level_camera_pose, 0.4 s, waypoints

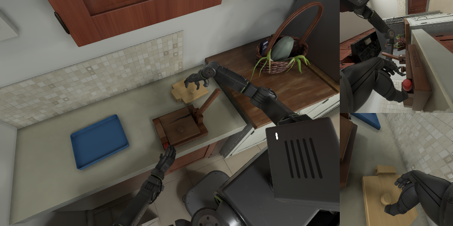R 87 837 660, 0 100 0, -94 0 34, 56, tips 12 5 104, 18 73 106, 3 74 105, -10 74 102, -23 75 91. L -69 829 241, -11 48 87, -84 42 -34, 55, tips 13 -6 104, 18 -73 106, 3 -74 105, -10 -74 102, -23 -76 91. Base. Camera 862, -6 87 49, 100 7 0
R522709415500600500406500534056t500500500i500500500m500500500r500500500l500500500 L483707310489548587416542466055t500500500i500500500m500500500r500500500l500500500 B500500500

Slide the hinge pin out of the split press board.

Rl500501500 L482711316489548587416542466043t500493500i500507500m500507500r500507500l500508500
